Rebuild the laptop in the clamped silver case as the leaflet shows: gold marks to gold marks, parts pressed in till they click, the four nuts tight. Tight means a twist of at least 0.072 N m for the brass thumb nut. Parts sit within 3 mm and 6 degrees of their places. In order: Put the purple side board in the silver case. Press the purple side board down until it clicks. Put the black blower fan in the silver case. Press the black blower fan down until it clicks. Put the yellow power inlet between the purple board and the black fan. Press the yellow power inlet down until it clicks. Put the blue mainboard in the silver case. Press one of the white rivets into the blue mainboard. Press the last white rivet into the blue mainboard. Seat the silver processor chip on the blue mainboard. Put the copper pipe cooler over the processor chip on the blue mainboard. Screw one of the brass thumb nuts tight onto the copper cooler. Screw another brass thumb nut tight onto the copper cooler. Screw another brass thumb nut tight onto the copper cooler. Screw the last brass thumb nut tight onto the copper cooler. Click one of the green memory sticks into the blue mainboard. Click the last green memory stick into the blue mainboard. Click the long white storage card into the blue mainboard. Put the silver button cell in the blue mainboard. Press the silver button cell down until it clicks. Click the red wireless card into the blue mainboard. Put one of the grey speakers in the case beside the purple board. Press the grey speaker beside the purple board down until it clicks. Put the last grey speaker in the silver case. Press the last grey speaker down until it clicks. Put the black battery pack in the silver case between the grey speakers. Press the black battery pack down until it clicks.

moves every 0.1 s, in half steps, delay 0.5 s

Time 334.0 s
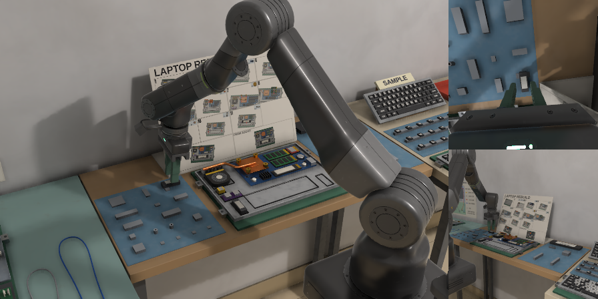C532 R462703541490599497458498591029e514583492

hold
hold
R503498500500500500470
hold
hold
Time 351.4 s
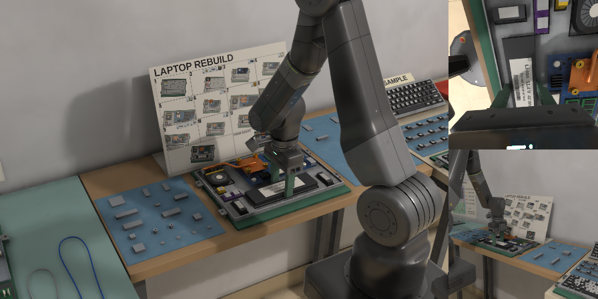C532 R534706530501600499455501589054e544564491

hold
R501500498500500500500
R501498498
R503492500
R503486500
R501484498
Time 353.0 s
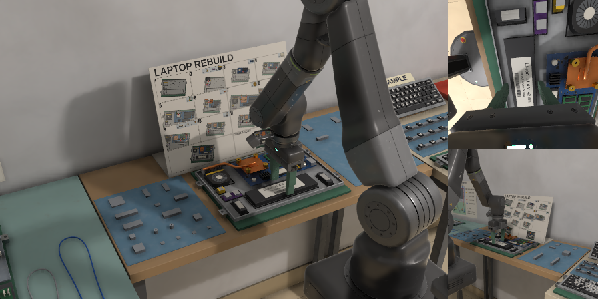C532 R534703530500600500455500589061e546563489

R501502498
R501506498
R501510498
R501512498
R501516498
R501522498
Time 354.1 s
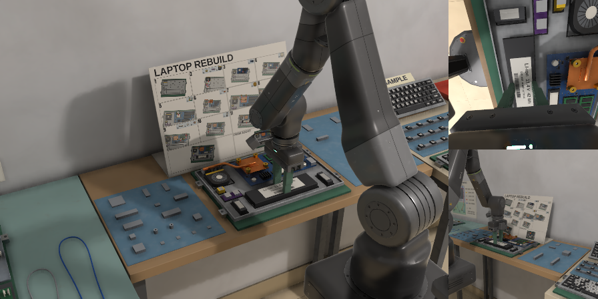C532 R534705530500600500455500589035e545564490

hold
hold
R503484500
R503468500
R501454498
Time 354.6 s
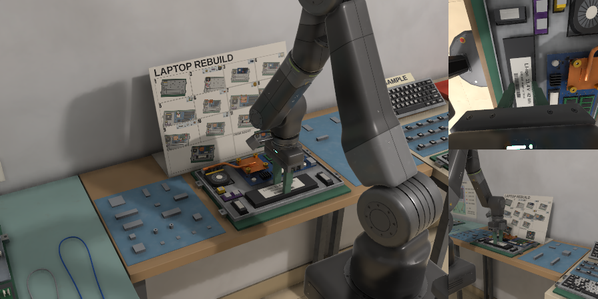C532 R534705530500600500455500589035e545564490

R501448498500500500524
R500444500
R500446500
R500446500
R501446498
R501446498
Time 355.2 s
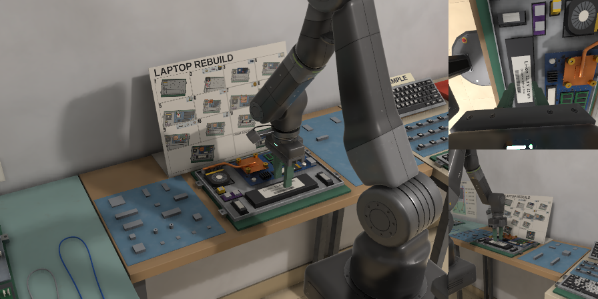C532 R534699530500600500455500589035e549561486

R500446497
R504446491
R510452483
R513476475
R513500472
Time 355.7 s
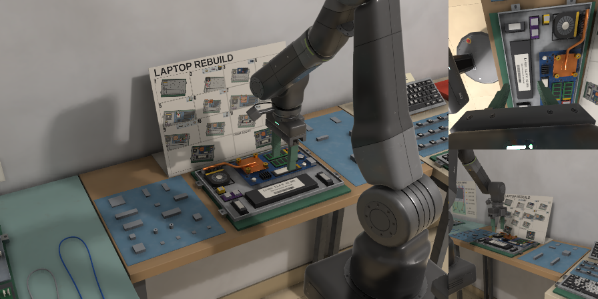C532 R534684530500600500455500589059e557555475

R508508481
R505506494
hold
hold
hold
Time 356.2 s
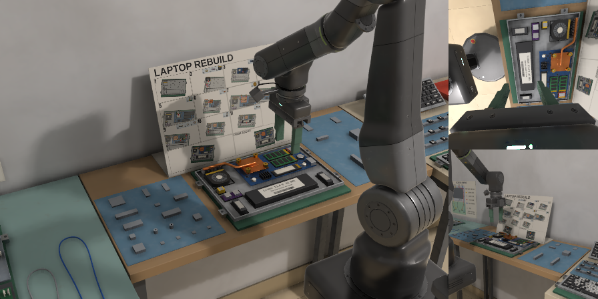C532 R535672527500600500455500589059e565552465

hold
hold
hold
hold
hold
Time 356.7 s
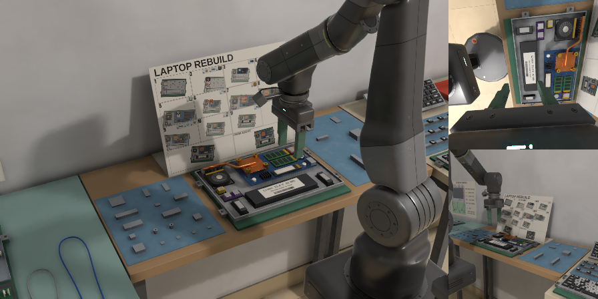C532 R537673525500600500455500589059e566551464

hold
hold
hold
hold
hold
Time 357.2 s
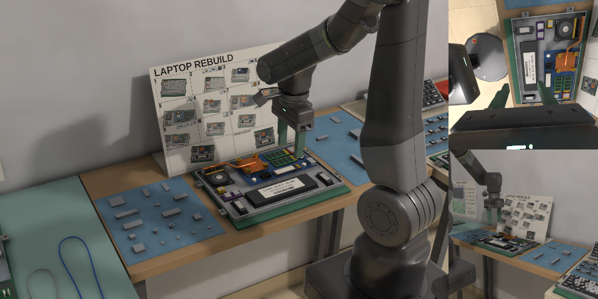C532 R537673525500600500455500589059e566551464

hold
hold
hold
hold
hold
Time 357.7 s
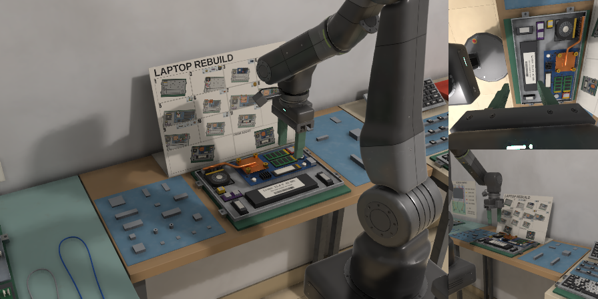C532 R537673525500600500455500589059e566551464

done
